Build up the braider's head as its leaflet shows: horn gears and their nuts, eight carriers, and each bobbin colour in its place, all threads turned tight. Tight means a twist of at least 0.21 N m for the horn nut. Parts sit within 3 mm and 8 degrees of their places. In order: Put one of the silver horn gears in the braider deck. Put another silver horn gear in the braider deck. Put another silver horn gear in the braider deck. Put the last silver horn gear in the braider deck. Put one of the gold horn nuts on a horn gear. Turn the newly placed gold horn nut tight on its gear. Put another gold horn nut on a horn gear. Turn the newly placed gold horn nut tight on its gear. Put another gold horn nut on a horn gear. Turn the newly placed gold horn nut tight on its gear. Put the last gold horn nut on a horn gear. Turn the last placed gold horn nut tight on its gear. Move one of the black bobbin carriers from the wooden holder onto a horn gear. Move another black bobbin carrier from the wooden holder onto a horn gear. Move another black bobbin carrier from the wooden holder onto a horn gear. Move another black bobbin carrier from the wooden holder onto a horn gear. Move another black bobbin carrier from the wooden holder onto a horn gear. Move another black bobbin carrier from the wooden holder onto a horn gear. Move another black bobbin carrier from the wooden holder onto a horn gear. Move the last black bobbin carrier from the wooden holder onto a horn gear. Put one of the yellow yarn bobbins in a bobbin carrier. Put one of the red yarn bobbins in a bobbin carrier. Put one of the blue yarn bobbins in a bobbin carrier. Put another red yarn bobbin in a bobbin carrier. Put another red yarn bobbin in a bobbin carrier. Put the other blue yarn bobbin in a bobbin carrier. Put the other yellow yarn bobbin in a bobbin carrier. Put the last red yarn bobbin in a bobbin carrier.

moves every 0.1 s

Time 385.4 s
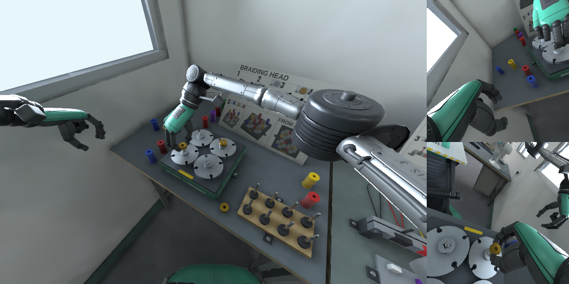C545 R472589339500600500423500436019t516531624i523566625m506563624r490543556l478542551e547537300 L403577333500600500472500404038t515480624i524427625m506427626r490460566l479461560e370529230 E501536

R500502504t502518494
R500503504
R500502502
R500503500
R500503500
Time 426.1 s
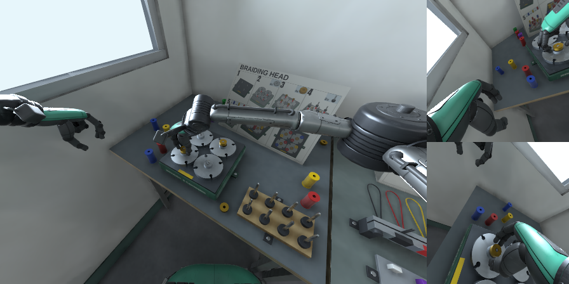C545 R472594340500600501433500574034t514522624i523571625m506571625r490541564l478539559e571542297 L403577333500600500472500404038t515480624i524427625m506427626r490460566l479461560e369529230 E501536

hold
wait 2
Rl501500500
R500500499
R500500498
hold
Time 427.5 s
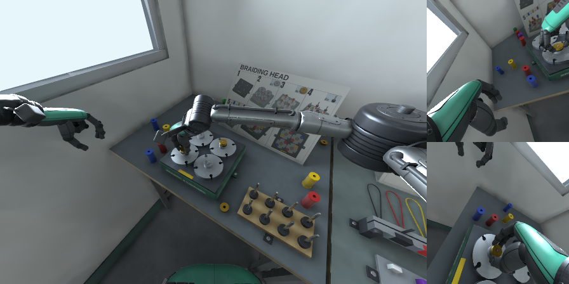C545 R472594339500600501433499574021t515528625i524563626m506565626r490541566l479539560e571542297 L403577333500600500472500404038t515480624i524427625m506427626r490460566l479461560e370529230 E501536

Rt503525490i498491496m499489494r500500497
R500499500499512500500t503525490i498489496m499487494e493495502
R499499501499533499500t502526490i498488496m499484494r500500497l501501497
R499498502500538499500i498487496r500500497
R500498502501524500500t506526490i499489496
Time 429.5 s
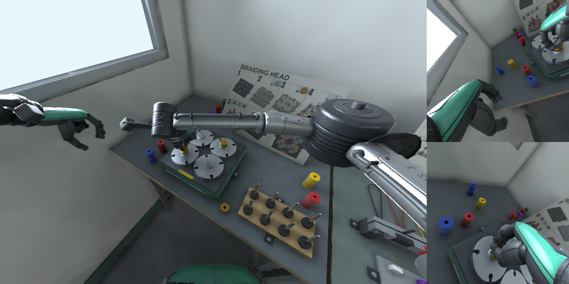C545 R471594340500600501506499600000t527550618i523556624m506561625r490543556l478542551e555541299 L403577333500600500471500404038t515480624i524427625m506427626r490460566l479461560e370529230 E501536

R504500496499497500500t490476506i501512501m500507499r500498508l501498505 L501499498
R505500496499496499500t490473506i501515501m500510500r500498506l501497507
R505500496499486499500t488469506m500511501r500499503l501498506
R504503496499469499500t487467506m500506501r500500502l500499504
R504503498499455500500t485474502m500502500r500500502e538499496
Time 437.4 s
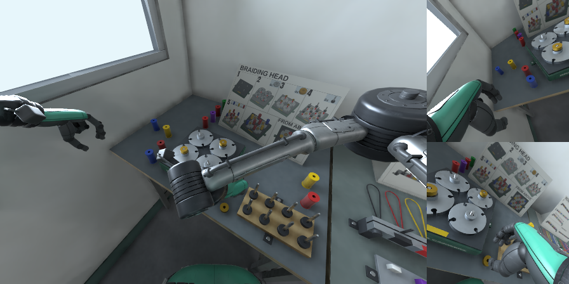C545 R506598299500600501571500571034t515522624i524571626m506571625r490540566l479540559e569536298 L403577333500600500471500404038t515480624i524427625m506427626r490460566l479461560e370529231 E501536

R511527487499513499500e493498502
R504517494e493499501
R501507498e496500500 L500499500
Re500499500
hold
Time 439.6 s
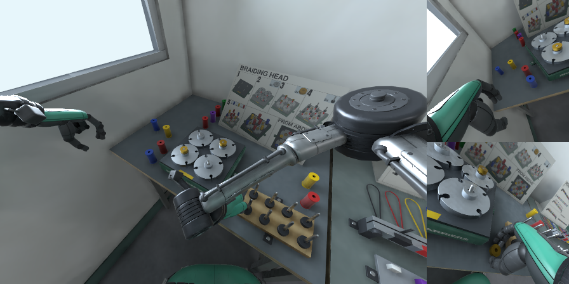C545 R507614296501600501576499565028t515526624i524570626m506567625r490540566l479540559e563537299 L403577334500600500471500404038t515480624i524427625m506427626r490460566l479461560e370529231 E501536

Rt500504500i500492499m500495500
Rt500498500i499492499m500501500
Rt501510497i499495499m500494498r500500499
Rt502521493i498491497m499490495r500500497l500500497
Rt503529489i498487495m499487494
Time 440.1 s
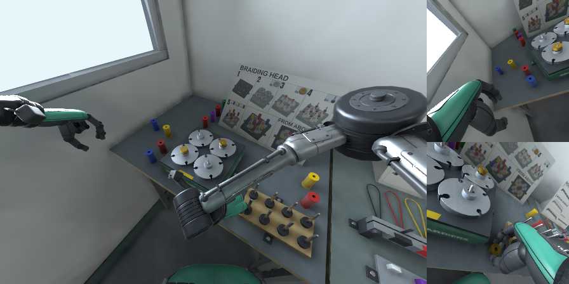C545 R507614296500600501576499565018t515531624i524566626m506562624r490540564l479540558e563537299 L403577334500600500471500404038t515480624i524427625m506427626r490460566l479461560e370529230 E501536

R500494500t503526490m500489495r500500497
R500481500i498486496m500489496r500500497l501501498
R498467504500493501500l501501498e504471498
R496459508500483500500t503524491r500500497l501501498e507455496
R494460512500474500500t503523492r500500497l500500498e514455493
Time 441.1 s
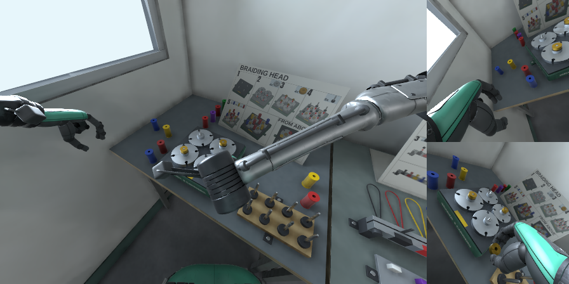C545 R503591304501600499517500598018t515531624i525566625m506562625r490541557l479541551e578516293 L403577333500600500471500404038t515480624i524427625m506427626r490460566l479461560e370529231 E501536

R495491513500465501500
R496493512500464501500r500502499
R496495511500464501500e533501482
R497495511500465501500e528499483
R497496511500465501500e523500485
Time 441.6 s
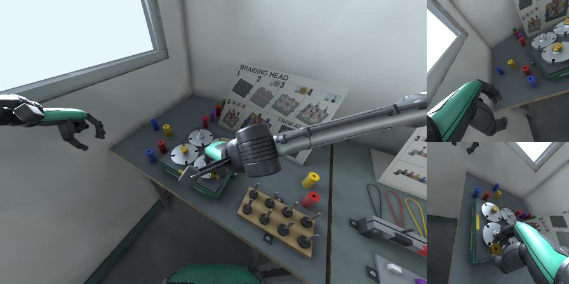C545 R500587310501600500452500588018t515531624i525566625m506562625r490543556l478542551e593515285 L403577333500600500471500404038t515480624i524427625m506427626r490460566l479461560e370529230 E501536

R497498511499465501500e519503488
R496498510499464501500e513501490 Le500500500
R497498510499464501500e508500495
R496498510500465502500e503503499
R496498510500465502500
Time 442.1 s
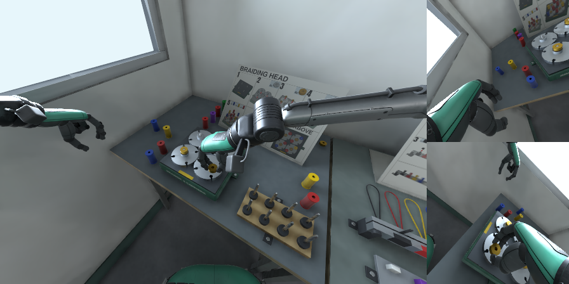C545 R498587315501600500410501544018t515531624i525566625m506562625r490543556l478542551e599516281 L403577334500600500472500404038t515480624i524427625m506427626r490460566l479461560e370529231 E501536

R497500510499465501500
R496497511500464501500
R496499510500464501500
R496499509500464501500
R496499509500464500500e477518517
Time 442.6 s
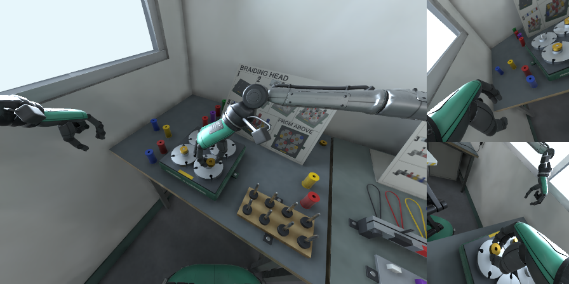C545 R497586320500600500401500484018t515531624i525566625m506562625r490543556l478542551e594527287 L403577333500600500471500404038t515480624i524427625m506427626r490460566l479461560e370529230 E501536

R496499510500464500500t503518494m499491496e472513518
R496500511500464500500e469511517
R496502510500464500500e464511517
R496504509500465500500e462508515
R496508507500466500500t503520493i498488496e461508513
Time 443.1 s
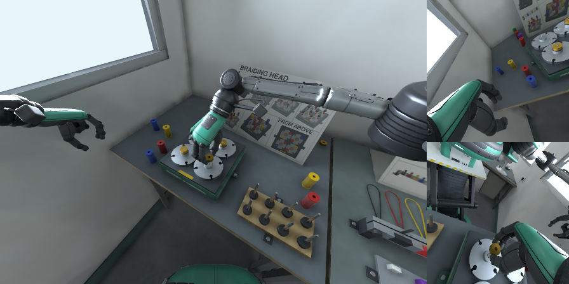C545 R495587325500600499429500430018t515531624i525566625m506562625r490543556l478542551e578533296 L403577334500600500471500404038t515480624i524427625m506427626r490460566l479461560e370529230 E501536

R497508505500473500500e469506509
R498504503501486500500
R500501501501496500500
Rt503521493m500491496
hold
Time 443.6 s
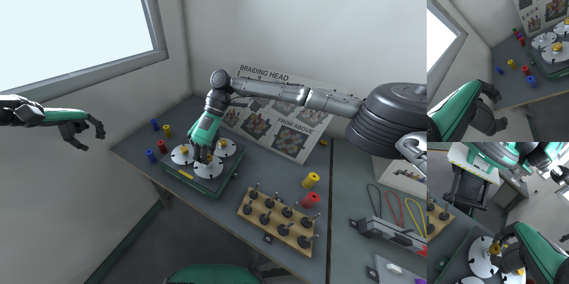C545 R494589326500600500443500418018t515531624i525566625m506562625r490543556l478542551e570534298 L403577333500600500471500404038t515480624i524427625m506427626r490460566l479461560e369529230 E501536

R500500500
R499502501
R499504502
R499503502
R500502501
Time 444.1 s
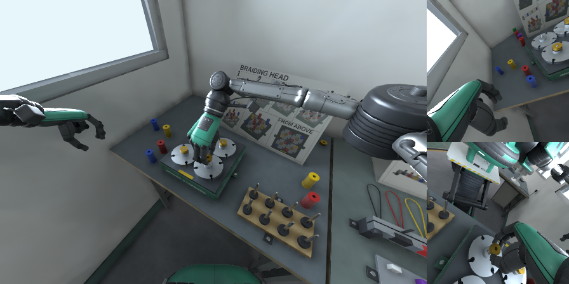C545 R494590327500600500443500418018t515531624i525566625m506562625r490543556l478542551e569535298 L403577333500600500471500404038t515480624i524427625m506427626r490460566l479461560e370529230 E501536

R500502500
R500504500
R500505500
R500506500
hold
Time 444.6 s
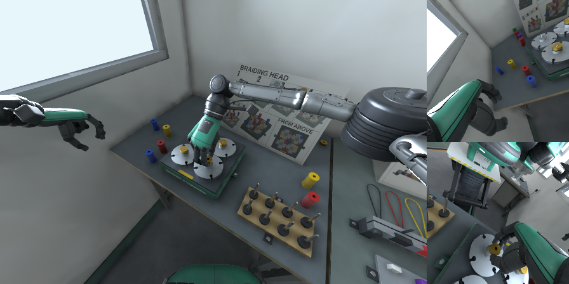C545 R494592327500600500443500418018t515531624i525566625m506562625r490543556l478542551e569536298 L403577333500600500471500404038t515480624i524427625m506427626r490460566l479461560e370529230 E501536

hold
R500500499
hold
hold
R501502500
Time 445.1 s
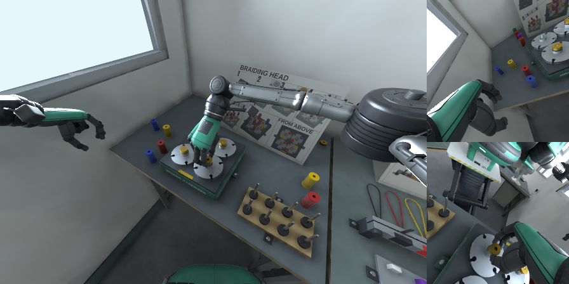C545 R494593327500600500443500418018t515531624i525566625m506562625r490543556l478542551e569536298 L403577333500600500471500404038t515480624i524427625m506427626r490460566l479461560e370529230 E501536

R501505500500503500500
R501505501500522500500
R502502501500542499500e538495489
R503501500500554500500
R503501500500556500500e544483482
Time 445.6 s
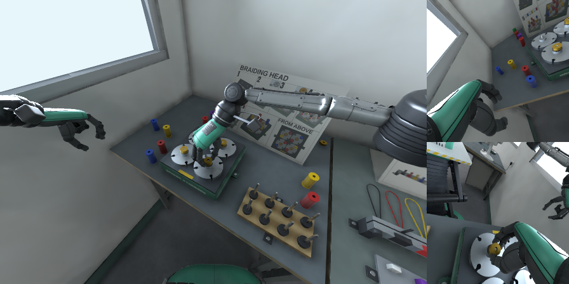C545 R494594327501600500412501452017t515531624i525566625m506562624r490543556l478542551e581535295 L403577334500600500471500404038t515480624i524427625m506427626r490460566l479461560e370529231 E501536

R503501500500553500500
R502501499500550500500e523466485
R502501499500544500500e511459488
R502501499500539501500
R502501499500535500500
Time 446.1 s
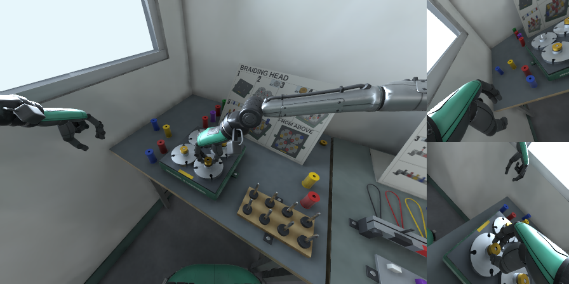C545 R495594327500600500407500537017t515532624i525566625m506562624r490543556l478542551e591519288 L403577333500600500471500404038t515480624i524427625m506427626r490460566l479461560e370529231 E501536

R501501499500534500500e497482498
R501502498500535499500
R501502499500536499500
R501501499500539499500t502521493i497487497
R501501499500546499500
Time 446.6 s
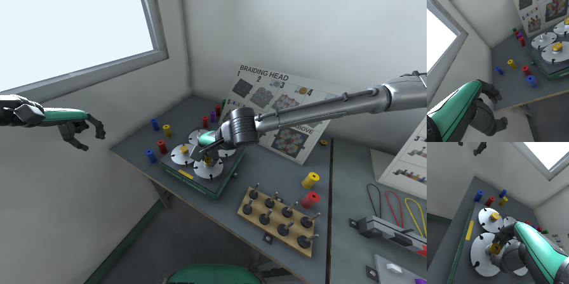C545 R495594326500600499440501580017t515532624i525566625m506562624r490543556l478542551e588514288 L403577333500600500471500404038t515480624i524427625m506427626r490460566l479461560e370529231 E501536

R500501499501553499500e465500516
R500502499501556498500
R500501499501557498500t503519493i497488496m500492497e451501517
R500501499500557498500
R500501499500557499500t503518494i498490497m500493498e450511512
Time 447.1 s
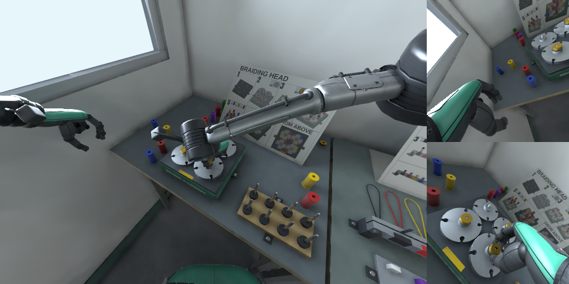C545 R495594326499600500539500592018t515530624i523565625m506561624r490543556l478542551e568516296 L403577334500600500471500404038t515480624i524427625m506427626r490460566l479461560e370529231 E501536

R499502498500557499500
R499501498499550498500t503521493
R500501499499531498500
R500501499e490501500
Rt503519494
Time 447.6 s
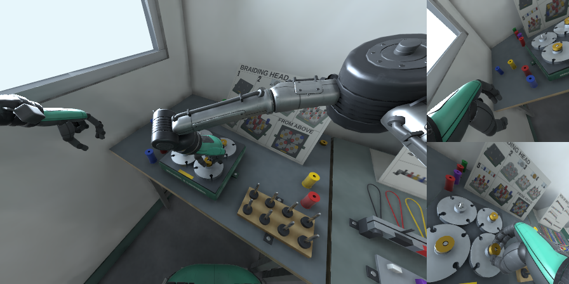C545 R494594325500600501582499557018t514531624i524565625m506561625r490543556l478542551e554521299 L403577333500600500471500404038t515480624i524427625m506427626r490460566l479461560e370529230 E501536

hold
Rt503518494i499491497m500494497
R501501499499499500500t501508498i499496499m500497499
R501501499499498500500t499500500i500501500m500501500
R501501500500497500500t500499500
R501501500500496500500t500498500i500502500m500502500
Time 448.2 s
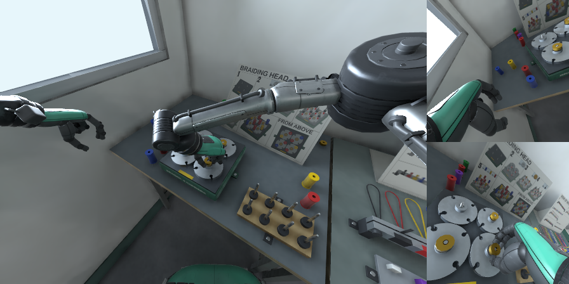C545 R494594325500600500581500559021t514529624i524566626m506562625r490543556l478542551e554521299 L403577334500600500471500404038t515480624i524427625m506427626r490460566l479461560e370529231 E501536

R501501500500482500500t500498500i500502500m500502500
R501500501499463500500t500497500i500504500m500504500
R502499501499450500500t500494500i500504500m500508500r500500503l500499501e538484493
R502498501500446501500r500499504l500498505
R502499500500444501500t500497500r500498507l500499504
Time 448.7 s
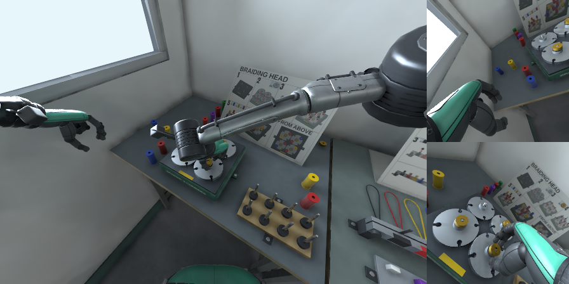C545 R495595326500600500532500595033t514523624i524571626m506570625r490542558l478540553e567517297 L403578334500600500471500404038t515480624i524427625m506427626r490460566l479461560e370529231 E501536

R501501500500444501500r499499504l500499503e550495485
R500500501500444501500r499501504l500500502
R500499502500445501500t501500500r500500502
R500499502500450501500r500500502l500500502e531499486
R500499501500456501500e515490488
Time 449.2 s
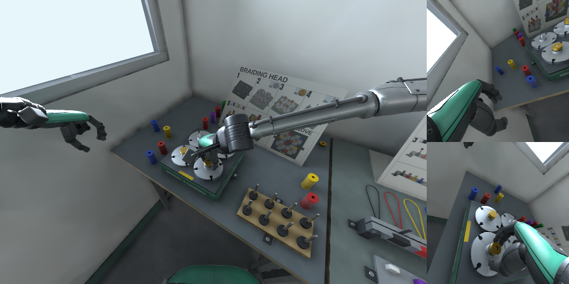C545 R495596327501600500449501586035t515522624i524571626m506571625r490541564l478540557e587516289 L403578334500600500471500404038t515480624i524427625m506427626r490460566l479461560e370530231 E501536

R500499501499461501500r500499501l501500502
R499497503500464502500r500499501
R499498503500466502500e509520501
R499499502500467501500r500500501l500499501e511539504
R499499501499464501500e508555506
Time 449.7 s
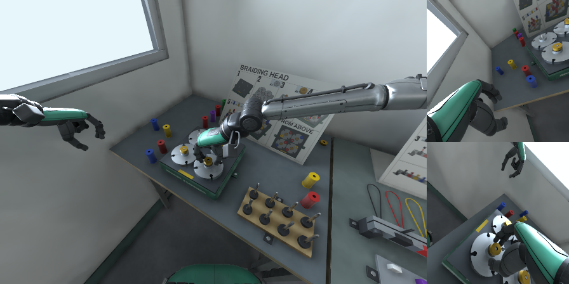C545 R495594327501600501406501533035t515522624i524571626m506571625r490540565l479539559e591519288 L403577333500600500471500404038t515480624i524427625m506427626r490460566l479461560e370529230 E501536

R500501501499457501500e498557508
R500500501500451501500
R498500500501447501500
R497500500500445500500
R497500499500444500500e451509519
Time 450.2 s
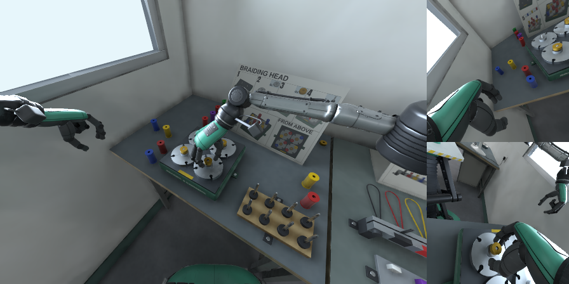C545 R495595327500600500412500452035t515522624i524571626m506571625r490540566l478539560e582539294 L403577334500600500471500404038t515480624i524427625m506427626r490460566l479461560e370529231 E501536

R497499499500451500500
R499499500500470500500
hold
R501500500501498499500
hold
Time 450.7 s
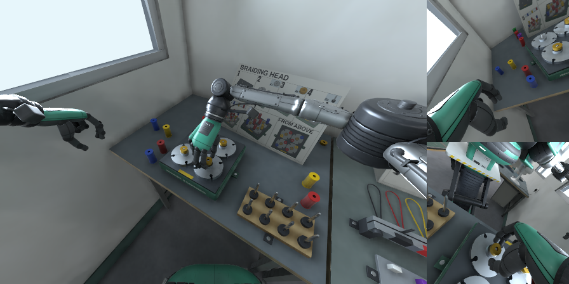C545 R494594327500600499442499418035t515522624i524571626m506571625r490540566l478539560e570540298 L403577333500600500471500404038t515480624i524427625m506427626r490460566l479461560e370529230 E501536

Rt500501500i500498500
R500499499t500506500i500493500m500494500
R501498498t500508500i500494500m500492500
R502498498t500509498i499496499m500496499r500500499l501500499
Rt500501500i500497500m500499500r500499500l501500500
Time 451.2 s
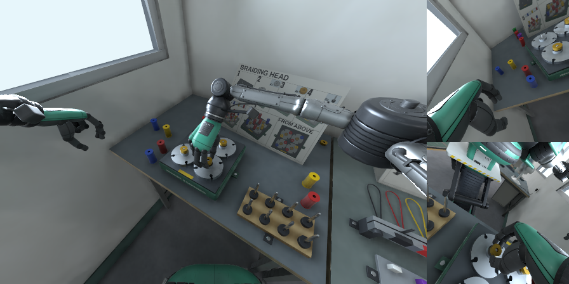C545 R494594326500600500442500418023t515528624i524566625m506566625r490540566l478539560e570540298 L403577333500600500471500404038t515480624i524427625m506427626r490460566l479461560e370529230 E501536

Rt500503499i500497499m500498499
R500499499t501513497i499492498m500492498r500500498l500501499
Rt503525491i498488496m500487495r500500497l500500497
R500499500500501500500t502520494i499491498m500491497l501500497
R500499500500515500500m499491497r500500497l501500497
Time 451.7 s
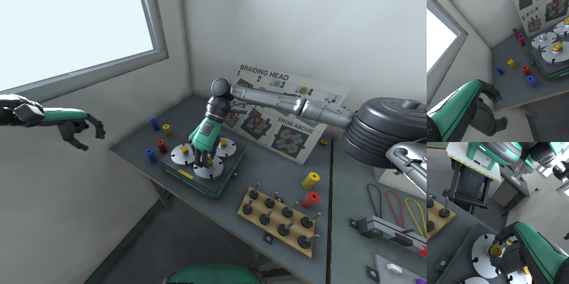C545 R494594326500600500441500419019t515530624i524563625m507564625r490540563l479539557e571540297 L403577333500600500471500404038t515480624i524427625m506427626r490460566l479461560e370529230 E501536

R500499499500536500500r500500497e534496490
R501499500500551500500t502520493i498491497m499490496l500500498
R501499500500556500500r500500497l500500498e545487482
R500500500500554500500t502521493i498490497m500489496l500500498
R500499500501550500500t502523492i498489496m500488495r500501497l500501498e527474485
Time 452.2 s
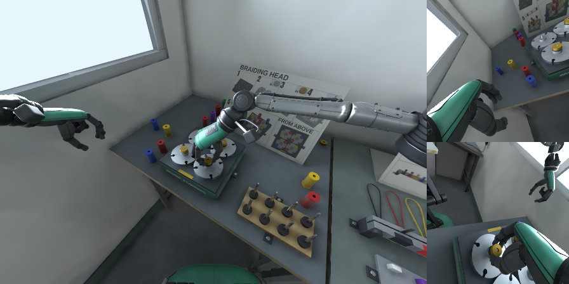C545 R494594326501600500400501492019t515530624i524563625m506564625r490540559l479539553e589535291 L403577333500600500471500404038t515480624i524427625m506427626r490460566l479461560e370529230 E501536

R500499500501546500500t502524491i498488496l500501498e516468489
R500499500500543500500
R500500500500540500500i498489496r500501499l500501499
R500500500500540500500l500501499e500492499
R500500500500542500500
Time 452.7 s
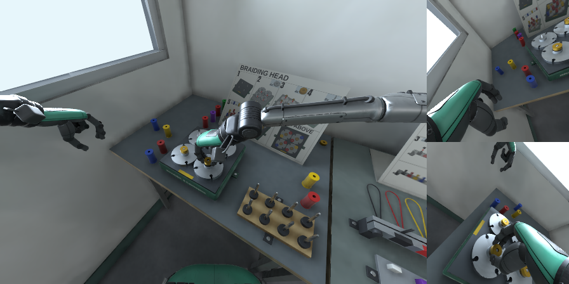C545 R494594326500600500420500560019t515530624i523563625m506564625r490541557l478541551e593523287 L403577333500600500471500404038t515480624i524427625m506427626r490460566l479461560e370529230 E501536

R500500501500545500500t502523492r499501499l500501499
R500499501500549499500
R500499501500554499500e467501517
R500499501500556499500r500502499
R500499501501557499500e452503519
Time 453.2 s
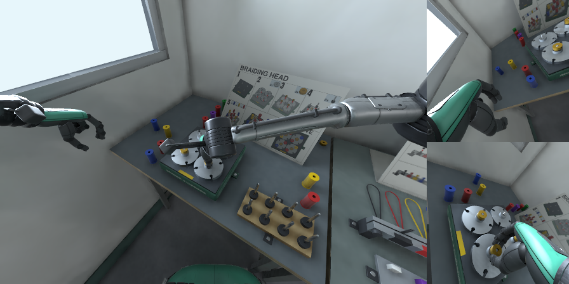C545 R494594326500600500495500600019t515530624i523563625m506564625r490543556l478542551e582526294 L403577334500600500471500404038t515480624i524427625m506427626r490460566l479461560e370529230 E501536

R501500501501557499500
R501499501500556499500e450507512
R501499500500556499500
R501500500500554499500e455496504
R501500499500537499500i499491497m500490496
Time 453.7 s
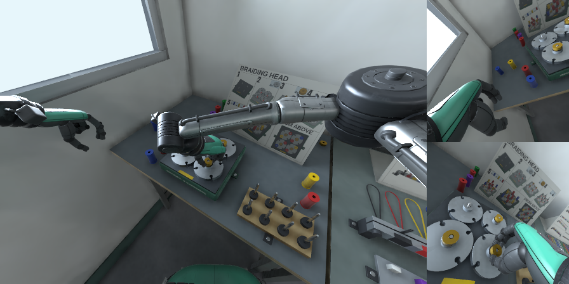C545 R494594326500600501578500562019t515530624i523562625m506564625r490543555l478542551e558529300 L403578334500600500471500404038t515480624i524427625m506427626r490460566l479461560e370529231 E501536

Re485492500
R501499499499503500500
hold
hold
R500499500500499500500t501513497i499495499m499494498
R500499500500498500500t500501500i500499500m500499500
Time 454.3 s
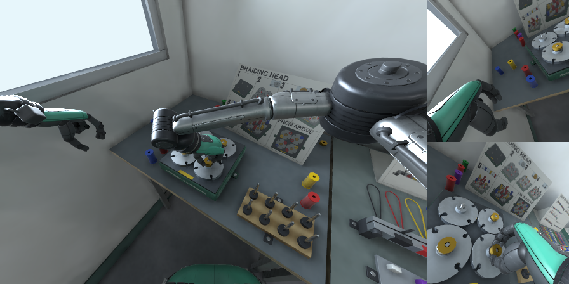C545 R494594326500600500582500557019t515530624i524563625m507564625r490543555l478542551e555527299 L403577333500600500471500404038t515480624i524427625m506427626r490460566l479461560e370529230 E501536

R501499500500497500500t500499500i500501500m500501500
R501500500500493500500t500499500i500502500m500502500
R500500500500476500500t500499500i500502500m500502500
R500500500500458501500t500498500i500503500m500503500e530486496
R501499499499448501500t500495500i500505500m500505500r500499502l500499501
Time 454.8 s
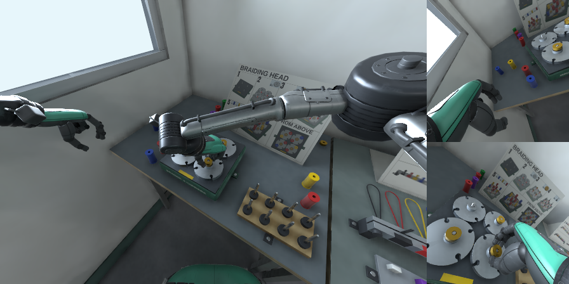C545 R494594326501600500567499574024t516527625i524565625m506566625r490543555l478542551e561524299 L403577333500600500471500404038t515480624i524427625m506427626r490460566l479461560e370529230 E501536

R502499499499445500500t499494499i500505500r500498506l501498505
R501500499500444500500t499497499i500504500r500498504l500498504e548491487
R500500499500444501500t500499500r500497504l501498506
R500499499500444501500r500498504e546497482
R501499499500445502500l501500504
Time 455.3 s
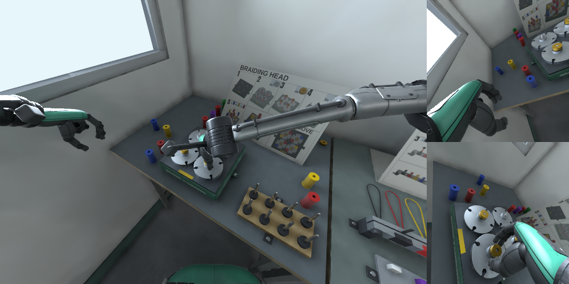C545 R494594326501600500470501596035t515522624i524571625m506571625r490540562l478539557e583520292 L403577333500600500471500404038t515480624i524427625m506427626r490460566l479461560e370529230 E501536

R501499499500450502500t500501500l500500502e529495484
R501499500499455502500r500500502e515491489
R500499501500459501500l500500501
R500500501500462502500
R500499501500464502500r500501501
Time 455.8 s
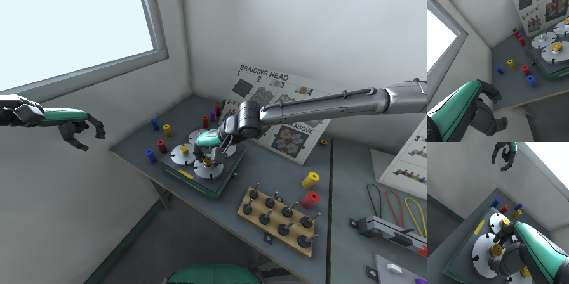C545 R494594326501600500415501553034t515522624i524571625m506571625r490539565l478539559e591519288 L403577333500600500471500404038t515480624i524427625m506427626r490460566l479461560e370529230 E501536

R500499501500463501500e506538503
R500499501500457500500e500552506
R501500500500452500500
R500500500499448501500
R500500500500446501500
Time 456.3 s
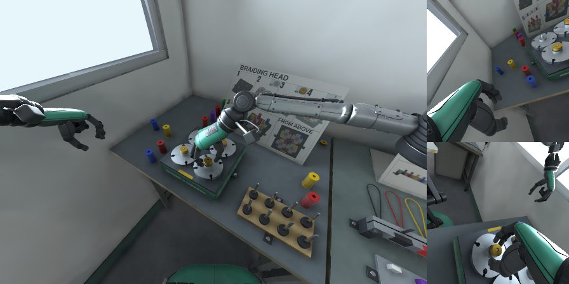C545 R495594326501600500401501484034t515522624i524571625m506571625r490540566l478539560e587537291 L403577333500600500471500404038t515480624i524427625m506427626r490460566l479461560e369529230 E501536

R499500500500445501500e455510518
R499500500500448500500
R499499500500465499500
R500500500500485499500
hold
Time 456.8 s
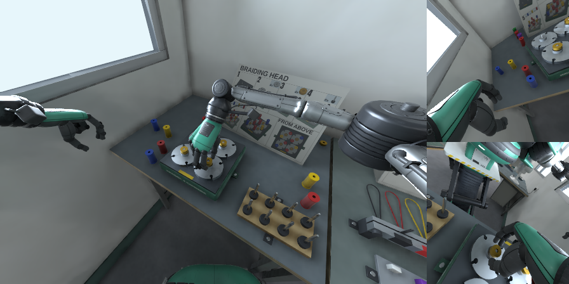C545 R494594326500600500441499419034t515522624i524571625m506571625r490540566l478539560e571541297 L403578334500600500471500404038t515480624i524427625m506427626r490460566l479461560e370529230 E501536

hold
hold
Rt500505500i500495500m500495500
Rt500510500i500490500m500490500
Rt500507499i499497500m500497499l501500499
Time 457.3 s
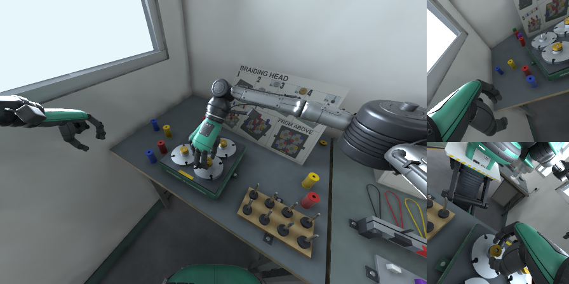C545 R494594326500600500441500419025t515526624i524566625m506567625r490540566l478539560e571541298 L403577334500600500471500404038t515480624i524427625m506427626r490460566l479461560e370529231 E501536

Rt500499500i500499500m500499500l501500500
Rt500506498i499497499m500496499
Rt501518495i499490497m500490497r500500497l500500498
Rt503528490i498485495m499486494
Rt503529489m499486494r500500497l501500497
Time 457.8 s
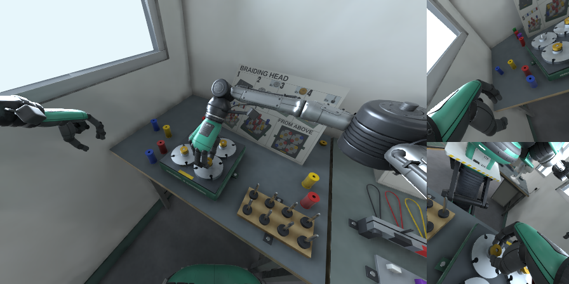C545 R494594326500600500441500419019t514529624i524563625m506563625r490540563l479539558e571541297 L403577334500600500471500404038t515480624i524427625m506427626r490460566l479461560e370529230 E501536

R500500500500512500500r500500497l501500497
R500500500500532500500i498486496r500500497e530497492
R501500500501549500500r500500497l500500498
R501500499500555500500t504526490m500488495r500500497l500500498
R501500500500554500500e539485482
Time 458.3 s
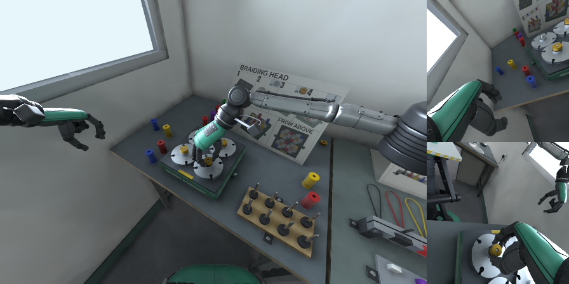C545 R494594326501600500404501472019t514530624i524563625m506563625r490540559l479539554e585539293 L403577333500600500471500404038t515480624i524427625m506427626r490460566l479461560e369529230 E501536

R500500500500550500500t504524491i498487495r500501497l500501498
R500500500501547500500t504523492i498488496m499489496l500501498
R500500500500544500500
R500500499500541500500m499490496r499501499l500501499
R500500499500541500500t503522493
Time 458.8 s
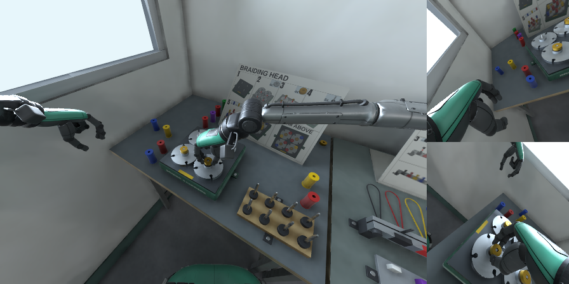C545 R494594326500600500412500547019t515530624i524564625m506563625r490541557l478541552e594528287 L403577333500600500471500404038t515480624i524427625m506427626r490460566l479461560e370529230 E501536

R500500499500544499500r499502499l500501499
R500500500500546499500i498489497
R500500500501550499500t504521493
R500500501501554499500
R499500501500556499500e458504520
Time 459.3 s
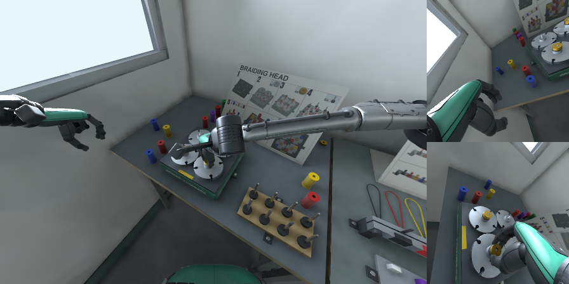C545 R494594326500600500476500597019t515529624i524564625m506563625r490543556l478542551e586528292 L403577333500600500471500404038t515480624i524427625m506427626r490460566l479461560e370529231 E501536

R499500501500557499500
R500500501500557499500e449506517
R500500501500556498500t502521493m500492496
R500500501500556498500e450507509
R500500500499554498500e453492504
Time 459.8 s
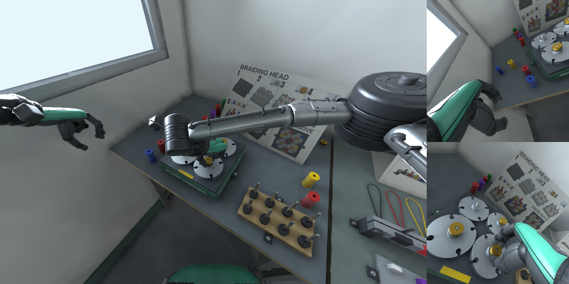C545 R494594326499600501566500575019t514529624i524563625m506563624r490543556l478542551e563531299 L403577333500600500471500404038t515480624i524427625m506427626r490460566l479461560e370529230 E501536

R500500500500538499500e467486501
hold
R500500500499504499500
Rt505521493m500491497
hold
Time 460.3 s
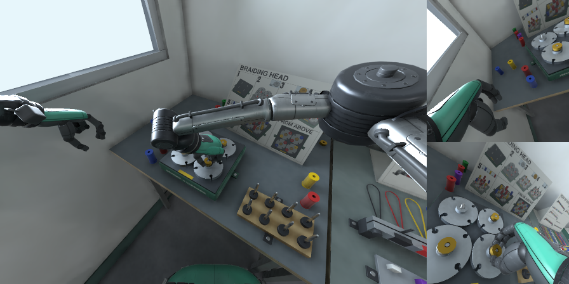C545 R494594326500600501582500557019t513529624i524563625m506563625r490543556l478542551e555528300 L403577334500600500471500404038t515480624i524427625m506427626r490460566l479461560e370529231 E501536

Rt503512497i499494498m500495498
R500500500500499500500t500501500i500499500m500499500
R500500500500497500500t500499500i500501500m500501500
R500500500499496500500t500499500i500502500m500502500
R500500500499488500500t500498500i500502500
R501500500500469500500t500498500i500502500m500503500
